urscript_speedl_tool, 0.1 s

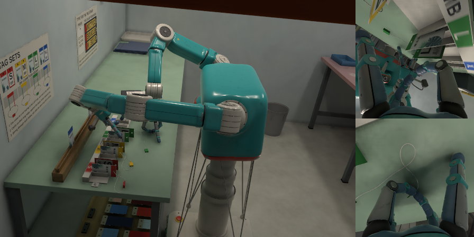R -59 781 1336, 0 100 1, 90 0 44, 0, tips 0 -6 110, 88 0 115, 0 6 110, -86 0 116. L -192 691 1259, 71 64 30, -68 74 4, 13, tips 0 13 111, 96 0 109, 0 -13 111, -96 0 109. Base. Camera 788, 4 46 89, 100 -8 0

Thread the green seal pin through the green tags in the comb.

speedl(in_tool([0.014, -0.158, -0.045, 0.31, 0.05, 0.79]), a=5) # right
rq_move(255) # right
set_thumb([0.000, 0.000, 0.000]) # right
set_index([0.000, 0.000, 0.000]) # right
set_middle([0.000, 0.000, 0.000]) # right
set_ring([0.000, 0.000, 0.000]) # right
speedl(in_tool([0.000, 0.000, 0.000, 0.00, 0.00, 0.00]), a=5) # left
rq_move(229) # left
set_thumb([0.000, 0.000, 0.000]) # left
set_index([0.000, 0.000, 0.000]) # left
set_middle([0.000, 0.000, 0.000]) # left
set_ring([0.000, 0.000, 0.000]) # left
set_base([0.000, 0.000, 0.00])
